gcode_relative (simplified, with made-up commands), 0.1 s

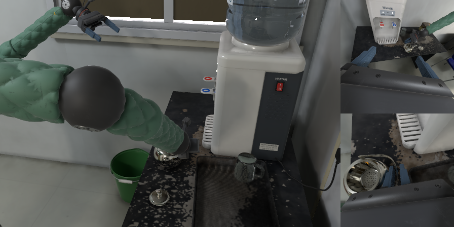R 921 -343 68, 59 41 -70, 69 -70 18, 15. L 835 127 421, 40 -80 -45, -91 -42 -5, 110. Camera 326 -1082 825, 48 70 -53, 82 -57 0

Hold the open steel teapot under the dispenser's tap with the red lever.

T1 G91 G1 X0.0 Y0.0 Z0.0 A0.0 B0.0 C0.0 S0.3
